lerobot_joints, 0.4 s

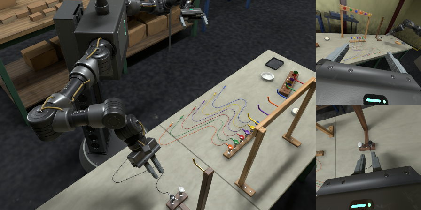R joints 87 110 -76 120 -71 -21 -43, 348 -687 146, 52 -36 -78, -62 -78 -6, 19. L joints 53 47 -29 121 -49 13 -96, 502 115 287, 21 -97 -13, -98 -22 2, 110. Torso joints 697. Camera 387 -1227 1052, -5 70 -71, 100 6 -1
{"right_j1.pos": 86.8, "right_j2.pos": 109.6, "right_j3.pos": -75.7, "right_j4.pos": 120.4, "right_j5.pos": -70.8, "right_j6.pos": -20.7, "right_j7.pos": -43.3, "right_grip.pos": 17, "left_j1.pos": 53.1, "left_j2.pos": 46.5, "left_j3.pos": -28.7, "left_j4.pos": 121.4, "left_j5.pos": -48.5, "left_j6.pos": 13.3, "left_j7.pos": -96.2, "left_grip.pos": 100, "t1.pos": 696.6}

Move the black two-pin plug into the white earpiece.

{"right_j1.pos": 80.5, "right_j2.pos": 103.3, "right_j3.pos": -75.7, "right_j4.pos": 118.2, "right_j5.pos": -73.5, "right_j6.pos": -27.4, "right_j7.pos": -34.1, "right_grip.pos": 17, "left_j1.pos": 53.1, "left_j2.pos": 46.5, "left_j3.pos": -28.6, "left_j4.pos": 121.5, "left_j5.pos": -48.5, "left_j6.pos": 13.4, "left_j7.pos": -96.1, "left_grip.pos": 100, "t1.pos": 696.1}
